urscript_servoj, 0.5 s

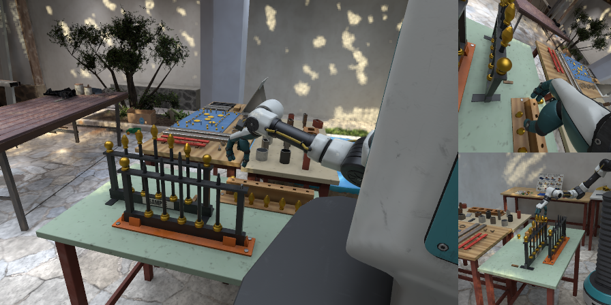R joints 13 38 90 28 -65 15, 506 -483 208, 2 -1 -100, 97 -24 3, 49, tips 15 15 124, 24 79 126, 6 79 125, -10 40 66, -22 39 60. Torso joints 444. Base. Camera 57 250 585, 51 -77 -38, -82 -57 4
servoj([0.2262, 0.6669, 1.5652, 0.4954, -1.1386, 0.2561])
rq_move(125)
set_thumb([0.015, 0.015, 0.124])
set_index([0.024, 0.079, 0.126])
set_middle([0.006, 0.079, 0.125])
set_ring([-0.010, 0.040, 0.066])
set_little([-0.022, 0.039, 0.060])
set_torso([0.444])
set_base([0.000, 0.000, 0.0000])

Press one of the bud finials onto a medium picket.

servoj([0.2071, 0.6776, 1.2191, 0.6864, -0.8406, -0.0478])
rq_move(124)
set_ring([-0.010, 0.040, 0.065])
set_little([-0.021, 0.039, 0.060])
set_base([0.000, 0.000, 0.0001])
